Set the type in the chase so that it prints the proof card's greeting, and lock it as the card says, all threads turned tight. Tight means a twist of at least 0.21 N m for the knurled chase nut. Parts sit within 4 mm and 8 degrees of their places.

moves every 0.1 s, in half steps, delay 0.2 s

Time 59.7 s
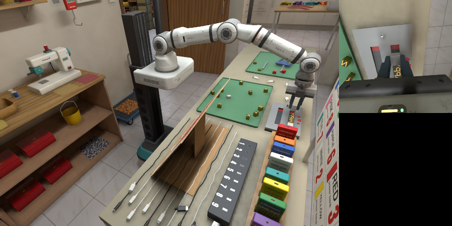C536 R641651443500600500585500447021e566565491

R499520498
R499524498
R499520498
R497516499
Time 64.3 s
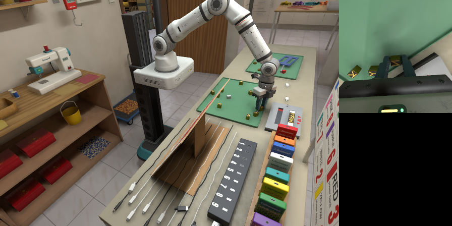C536 R608660460500600500591500541024e555534496

hold
R500500500500500500494
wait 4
R499488498
R500474496500502500500
R502454485500514500500
R507442468500530500500
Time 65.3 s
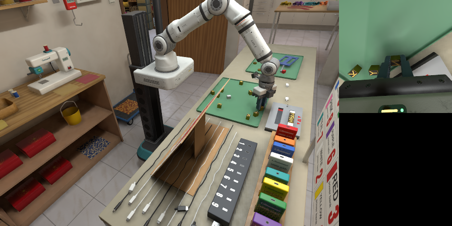C536 R608659460500600500591500541021e555534497

R514448441500552500500
R521464418500570500500
R524484404500578500500
R523496402500578500500
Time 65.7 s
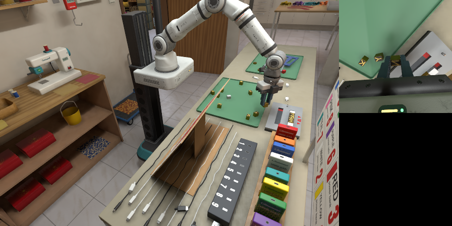C536 R610648451500600500599500515021e552531495

R521506413499572498500
R517512427497560499500
R511516452497542499500
R506516475500526500500
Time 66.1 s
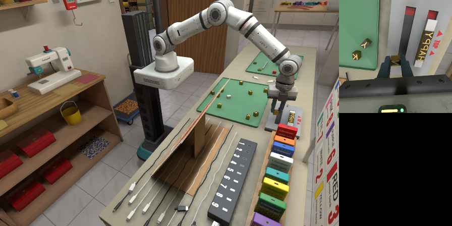C536 R615648433500600500593500463021e553543486

R502510492500514500500
hold
hold
hold
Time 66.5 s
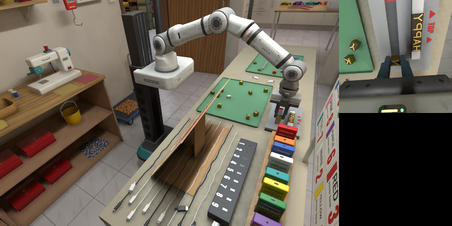C536 R617651428499600500585501447021e554551483

hold
R500508500
R498518501
R497524499
R499520498
R499516498
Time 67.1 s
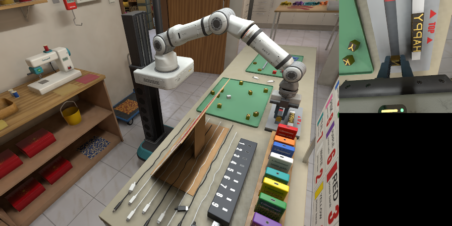C536 R616653428499600500585500447021e555551482

R499512498
R496510498
R498508497
R498504497
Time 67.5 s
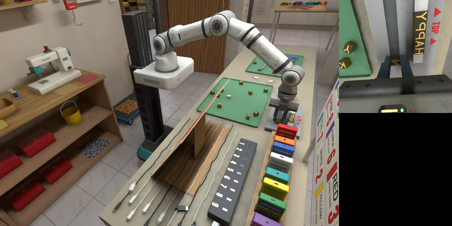C536 R616657427499600500585501447021e555554482

hold
R499500498499498498500
hold
hold
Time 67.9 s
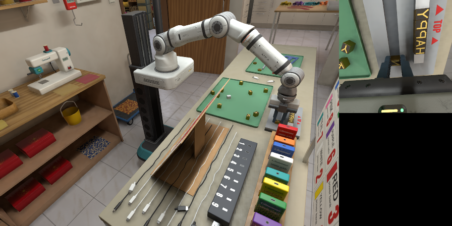C536 R616658427499600500585501447021e555555481

R500498500500500500513
hold
hold
hold
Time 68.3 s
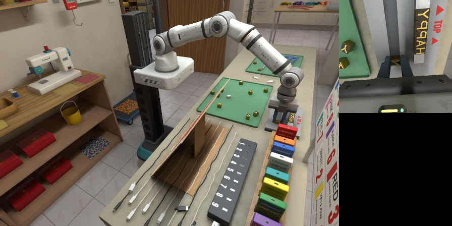C536 R616658427500600500585500448022e555554481

R498498501
R497488502
R490474506
R469462523
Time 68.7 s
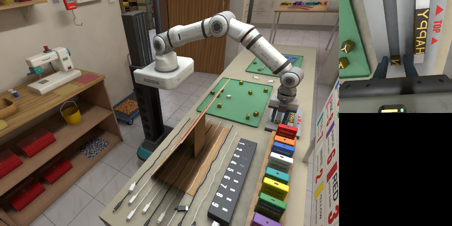C536 R616658427500600500585500448034e555554481

R446460542
R422472560500498500500
R406488572500496500500
R397498578501496502500
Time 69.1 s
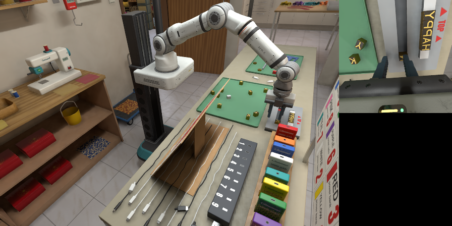C536 R610651431500600500585500448034e551543484

R395498579501496502500
R398500579501496502500
R398500579501496502500
R398502579
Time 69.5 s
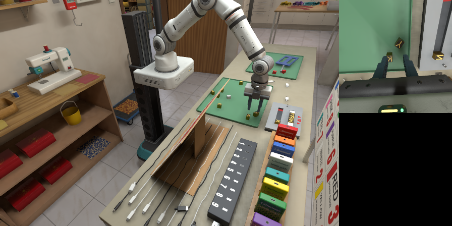C536 R590650446500600499587499450034e542525491

R399502577501496502500
R406508570
R421514559502496499500
R447520541
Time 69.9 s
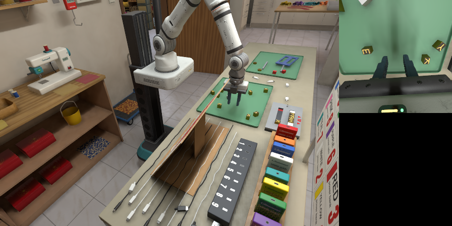C536 R569650462500600499588500452034e533513497

R471520522
R489514509
hold
hold
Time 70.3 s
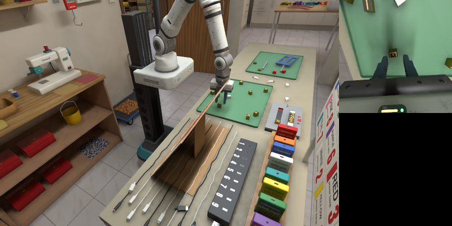C536 R557653471501600500589499454034e529510499

hold
R501510502
R499522503
R499528503
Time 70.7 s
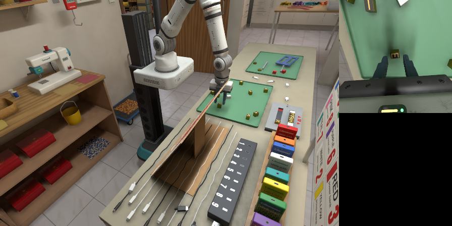C536 R556654471500600500589500454034e529510498

R500524500
R500514500498498501500
hold
R500500500500500500500
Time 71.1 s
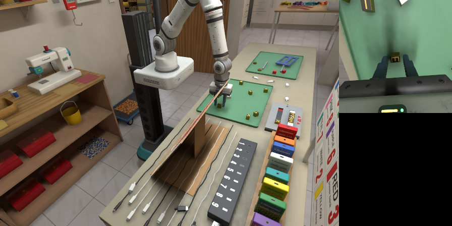C536 R556659472500600500589500454034e532513496

R500500500500500500482
hold
R500500500500500500500
R500500500
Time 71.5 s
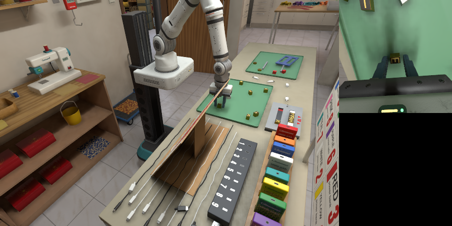C536 R556660472500600500589500455034e533514496

hold
hold
hold
R500500500500500500494
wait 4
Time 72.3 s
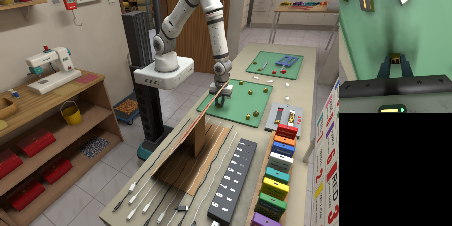C536 R556660472500600500589500455021e533514496

R500488500
R503472498500504500500
R512456493500518500500
R522448487500538500500
R537454476500560500500
R548466467500576500500
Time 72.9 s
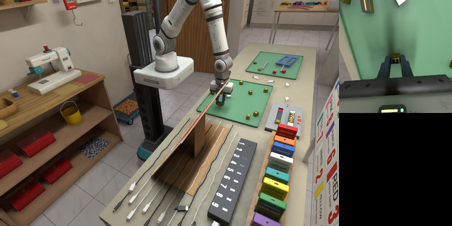C536 R557655471500600500587500450021e531511498

R555480463502584499500
R559490462502586499500
R559496462500586500500
R558500461500586500500
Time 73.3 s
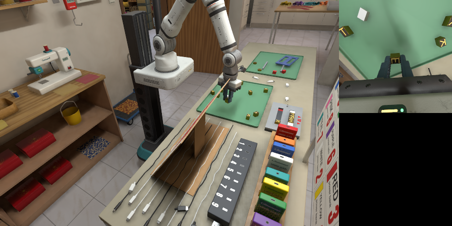C536 R566648465500600500552500415021e531510500

R558500461499586498500
R558498461499584498500
R559498462499584498500
R559500462500586500500
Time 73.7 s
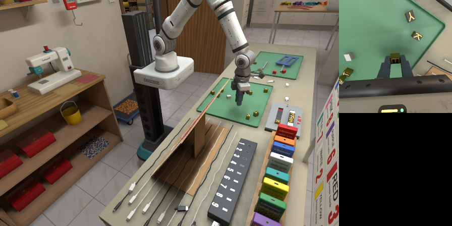C536 R578647457500600500494500400021e536516497

R558500461500586500500
R556498462499586498500
R556498462499586498500
R557498463499586498500
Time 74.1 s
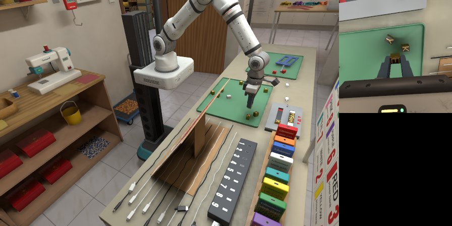C536 R591647449499600500438500421021e542523493

R559500462500584500500
R559500462499584498500
R558502461499586498500
R556504462501584497500
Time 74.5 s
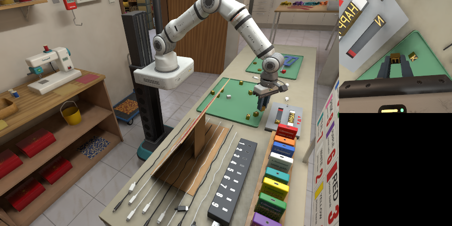C536 R603647442499600500404499471021e547531490

R551508465501578497500
R543512470499568498500
R528512481500550500500
R515512491500530500500
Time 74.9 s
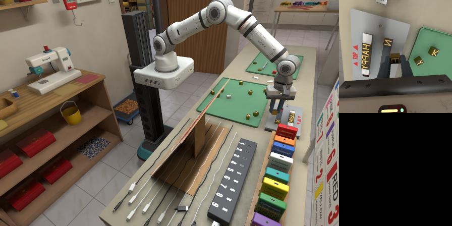C536 R614648434500600501404500529021e553543486

R507506496499514498500
R502502499
hold
hold
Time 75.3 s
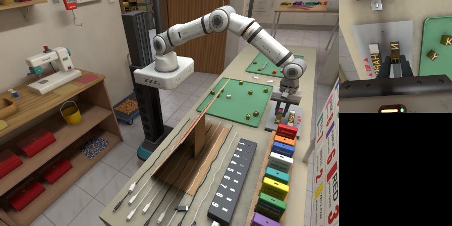C536 R619651431500600500415500552021e555549484

R499510498
R497520499
R497524499
R499518498
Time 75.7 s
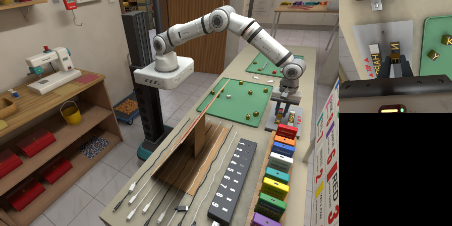C536 R619651431501600500415501552021e555549484

R499514498
R498514497
R498512497
R498508497
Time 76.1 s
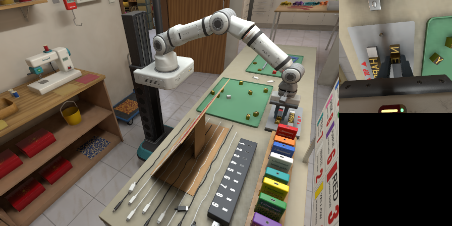C536 R619656431501600500415500552021e556552484

R498504497
hold
hold
hold
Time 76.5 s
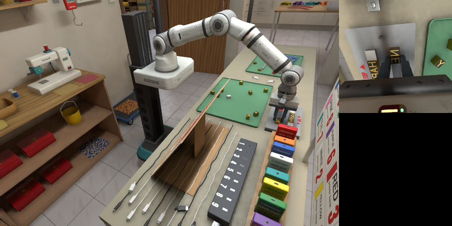C536 R618658430500600500415500552021e556553483

R500498500500500500513
hold
hold
hold
hold
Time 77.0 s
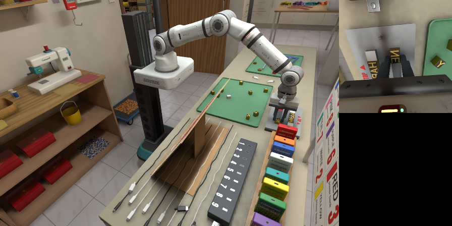C536 R618658430500600500415500552028e556553483

hold
R499494503
R499480505
R496468525
R494460557500502500500
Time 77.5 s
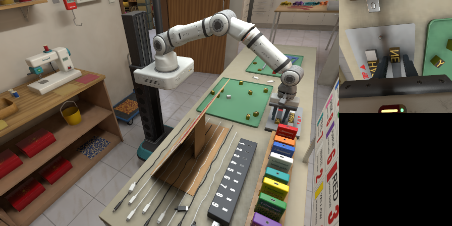C536 R618657430500600500415500552034e556553483

R490466589500504500500
R487480615501504502500
R485494628501504502500
R486500632500504500500
